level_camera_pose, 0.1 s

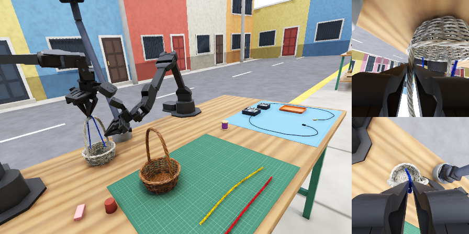R -351 183 617, -23 95 20, 22 -15 96, 5. L -335 297 678, -87 44 -20, 27 9 -96, 9. Camera 390, -3 35 94, 100 10 0
R412546404477595520522485596005 L416574420413544480527509404009

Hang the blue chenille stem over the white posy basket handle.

R412546404477595520522485596020 L416574420413544480527510404008
